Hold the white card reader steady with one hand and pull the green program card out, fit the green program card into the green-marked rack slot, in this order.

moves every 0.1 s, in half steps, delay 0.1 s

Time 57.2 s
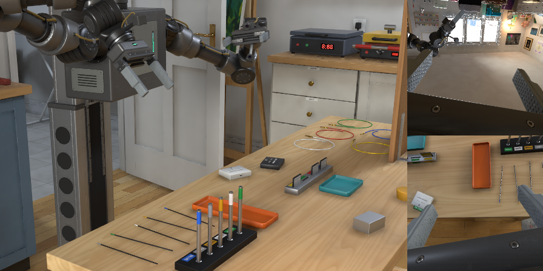C515 R475559567561573470458497409110e375509570 L532544697471507405594484470110e541582807

hold
R500504500501498499500 L498500496500500503500
R501512501503496494500 L497504492503498508500
R503522500504496490500 L494506486506498514500
R510528501505492486500e502624469 L489508482506496517500
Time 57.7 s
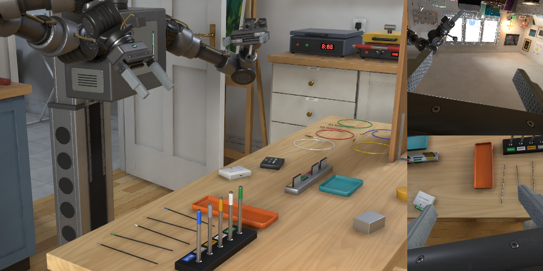C515 R475561567564571472460500408110e373517568 L531544695471507404595490471110e541582806

R519528506505488486500e532676459 L489510479506496520500
R520534505506488484500e546696471 L489514476508496524500e502506491
R518544501511490483500e527676497 L492514473511494526500e507508474
R518552498512490481495e501644520 L489516474512492528500e507510469
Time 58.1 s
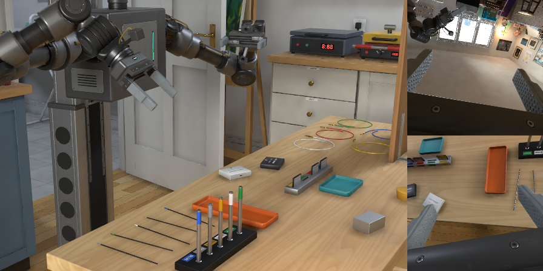C515 R479569568574565482468510406110e380553562 L529547690474508404596507474110e542583802

R534552501512486478500e493618529 L485516469513490531500e509508467
R550558499512484478492e489594530 L484518467514488532496e510502468
R565562497511488483500e504564520 L486520465516486533500
R575560495509492490496e527542506 L487522464518484533494
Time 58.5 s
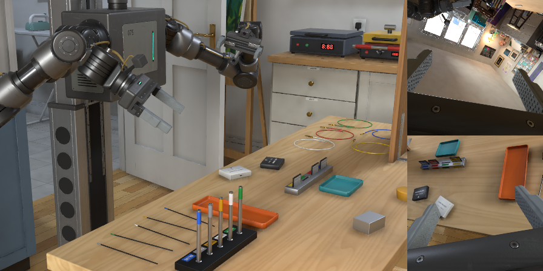C515 R489580568584555495480522404102e379573567 L526550684479512403594531484110e544584795

R580550495507496498500e553518489 L489524465517482532500
R585544494504498504496e576510483 L489524468517482532497
R587542491503504511500e601512482 L487526467517480532500
R589538489502508515497e621516487 L490524466517480529497
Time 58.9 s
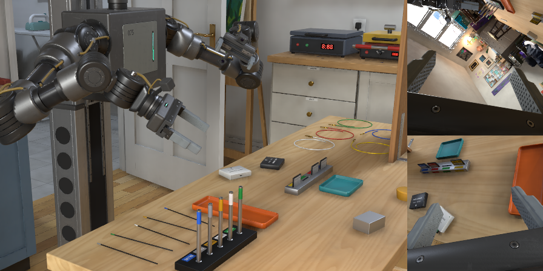C515 R505590566582557498480525405094e393576565 L524555676488520403585553500101e547582787

R592532489501510520500e633504489 L489524468518478528500
R592528489500510524500e633478489 L490524469518476528497
R591524486500514527500e631454490 L490524469517474526500
R589524486498516528497e629442496 L490526469517474526496e525446444
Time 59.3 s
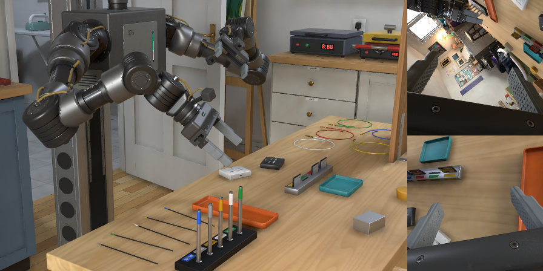C515 R524597564572569493470522407091e420574563 L522560670499530405571567520095e551576775

R588522484497516530500e630434506 L490526469514474526500e523422451
R587522482497516530500e631428517 L492526471515472525496e529402454
R587522482497518530500e634422528 L493526472515470525500e522386444
R584522482494520530500e633420544 L493524472514470523497e513376436
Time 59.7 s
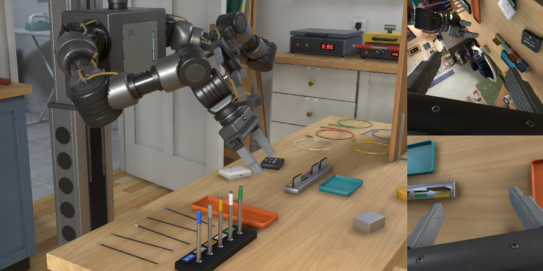C515 R542603562555582486457514411088e446561566 L520566663511541409552575540087e556558765

R577526478496520528500e633432560 L493526475512470522500e503378432
R568528479495518526500 L495524476511470521500e491386424
R549528482497514521500 L495520482509476517500e486408435
R526520486496510516500 L498512487506484511500e487432455
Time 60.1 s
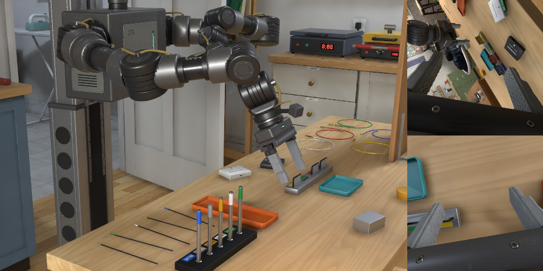C515 R557609558537590479446503416088e471550580 L519571658522549416532578554084e555536751

R508510491 L498506496503492506500
hold
hold
R500498497
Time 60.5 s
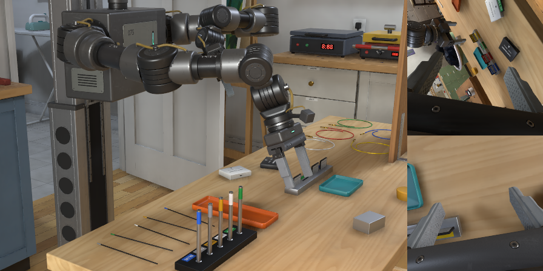C515 R558611557534591477444500417088e475549584 L519571658523551417528578556084e554532748

hold
R499502499 L499500499500498500497
R499512499 L498502496500494503500e492476482
R499526499 L497508489503486508500e483450465
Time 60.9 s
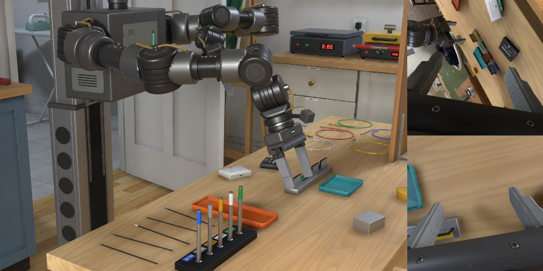C515 R558612557534591477444500417088e475549583 L519572657524551417527578556081e553530747

R499540499 L495518482505478515497e466424442
R497546500 L493524478505472518493e450408424
R493540502 L496524478505468518500e436400419
R489530506 L496524478505466518496e426404418
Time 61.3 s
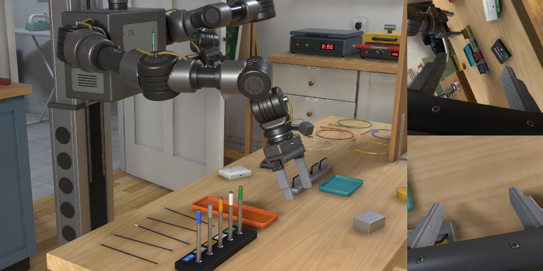C515 R557620557533591477444500417088e474554583 L518576653533556424507579561074e545513733

R485514511 L496524480505466518500e425424425
R482504513500502500500 L496524480504464520497e428442431
R481498512 L496522480502464521500e431454439
R479498514500500500500 L496524480501464520497e443474444
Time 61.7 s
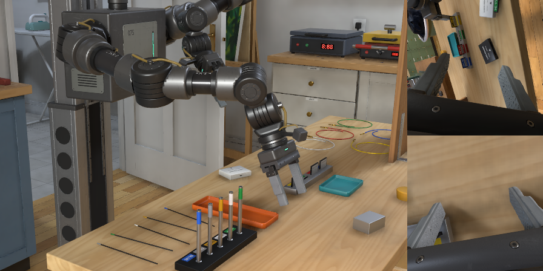C515 R554622559534591477443500418088e470557580 L517581648542563435480576561067e530500719

R479500514 L496524480499466518500e457496452
R481500512 L496524480498466520500e470510459
R482502513 L498524482498468520500e477516466
R484500512 L498520485498472517497e480514471
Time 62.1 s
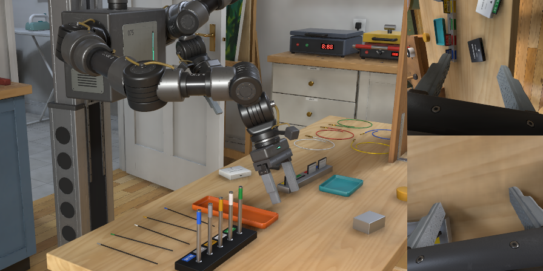C515 R550622562534591477443500418088e466558577 L517586644547569445456573553064e523501710

R488500510 L497514489498480511500
R490500505 L498506493497488506500
L499504499
hold
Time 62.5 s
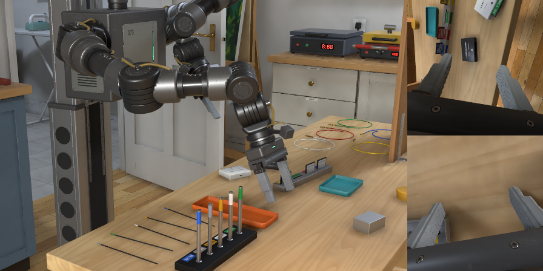C515 R548622563534591477443500418088e464559576 L516588643549571449447571547061e521503707

hold
hold
R501496501 L500502497500496503500
R501490501 L500506494499490507497
R503476500 L500514489498482511500
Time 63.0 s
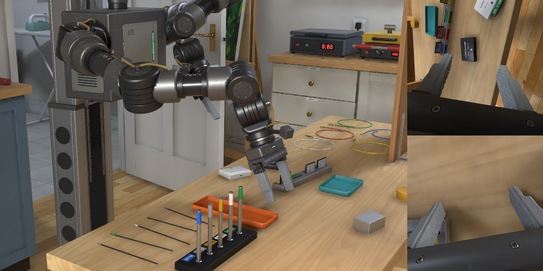C515 R548621563534591477443500418088e465559576 L516589642549572450444570545061e521503707

R501464499e504464496 L499518486496474516500
R499448501e500448492 L496522483494470519500
R493442507e500440492 L496522483494468519500
R488448519504506504500e503446497 L496524483492470520500
